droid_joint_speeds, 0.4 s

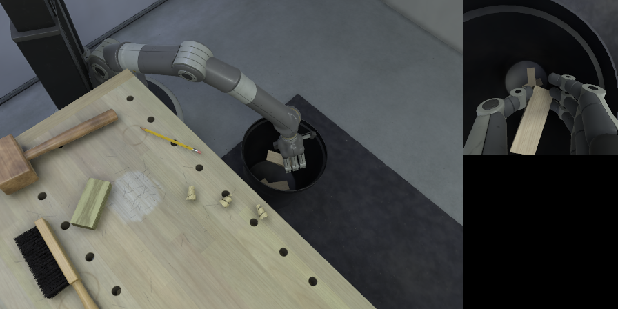R joints 47 56 17 74 -33 41 65, 658 -449 355, 23 -17 -96, -17 -98 13, 31, tips 0 -27 175, 30 22 176, 0 27 179, -30 29 178. Torso joints 266. Camera 118 -961 1664, 21 41 -89, 94 -32 7

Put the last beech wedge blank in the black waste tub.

[-0.11, 0.57, -0.10, -0.37, 0.02, -0.18, 0.05, 0.89, 0.000, 0.000, 0.000, 0.000, 0.000, 0.000, 0.000, 0.000, 0.000, 0.000, 0.000, 0.000, 0.001]
